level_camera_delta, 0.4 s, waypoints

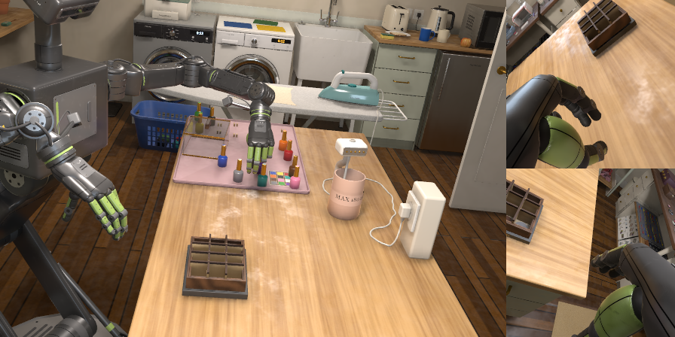R -249 569 931, 1 100 0, 97 -1 -24, 96, tips 15 -12 123, 21 106 124, 4 106 125, -13 107 122, -28 104 102. L 68 664 1479, 1 100 -8, -4 8 100, 25, tips 15 -27 124, 24 -67 125, 6 -67 126, -10 -40 66, -22 -39 59. Base. Camera 1626, 4 41 91, 99 -11 0

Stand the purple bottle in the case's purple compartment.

R500500500t500500500 L524502642500502500501t500500500i500500500m500500500r500500500l500500500 B500500500
